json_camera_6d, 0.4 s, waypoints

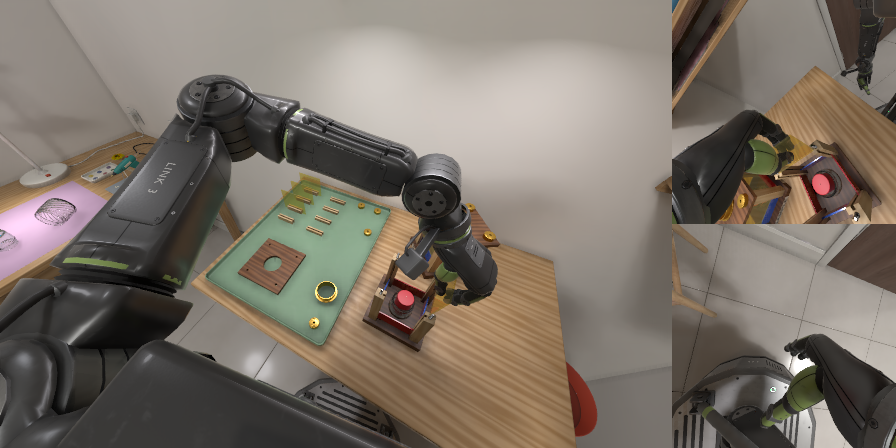R 268 847 554, -37 13 92, 52 85 9, 96, tips 15 -12 123, 21 106 124, 4 106 125, -13 107 122, -28 104 102. L 198 123 404, -3 59 81, -85 -44 29, 0, tips 16 -42 124, 23 -55 126, 7 -54 125, -10 -43 56, -22 -42 51. Base. Head 19 48. Camera 1424, 0 -67 -74
{"right": {"position": [0.268, 0.847, 0.554], "rotation": [0.771, -0.508, 0.383, 0.516, 0.852, 0.091], "gripper": 0.096, "thumb": [0.015, -0.012, 0.123], "index": [0.021, 0.106, 0.124], "middle": [0.004, 0.106, 0.125], "ring": [-0.013, 0.107, 0.122], "little": [-0.028, 0.104, 0.102]}, "left": {"position": [0.198, 0.123, 0.404], "rotation": [-0.524, 0.682, -0.511, -0.852, -0.437, 0.290], "gripper": 0.000, "thumb": [0.016, -0.042, 0.124], "index": [0.023, -0.055, 0.126], "middle": [0.007, -0.054, 0.125], "ring": [-0.010, -0.043, 0.056], "little": [-0.022, -0.042, 0.051]}, "base": [0.000, 0.000, 0.000], "head": [0.329, 0.837]}

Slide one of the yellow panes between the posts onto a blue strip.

{"right": {"position": [0.267, 0.847, 0.554], "rotation": [0.771, -0.508, 0.383, 0.516, 0.852, 0.091], "gripper": 0.096, "thumb": [0.015, -0.012, 0.123], "index": [0.021, 0.106, 0.124], "middle": [0.004, 0.106, 0.125], "ring": [-0.013, 0.107, 0.122], "little": [-0.028, 0.104, 0.102]}, "left": {"position": [0.197, 0.126, 0.403], "rotation": [-0.493, 0.695, -0.523, -0.870, -0.405, 0.282], "gripper": 0.000, "thumb": [0.017, -0.057, 0.118], "index": [0.022, -0.047, 0.123], "middle": [0.006, -0.047, 0.122], "ring": [-0.010, -0.043, 0.056], "little": [-0.022, -0.042, 0.051]}, "base": [0.000, -0.001, 0.000], "head": [0.328, 0.837]}
